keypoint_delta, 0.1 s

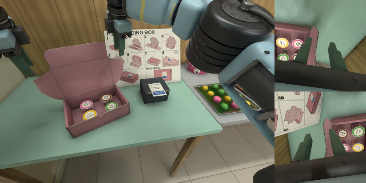R -75 170 473, -11 97 20, 48 23 -85, 38. L -339 171 319, -11 97 20, -48 -23 85, 38. Base. Head -16 40. Camera 406, 0 64 76, 100 0 0

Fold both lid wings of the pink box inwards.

R500501499500499502500499502 L500500500 B500500500 E500500
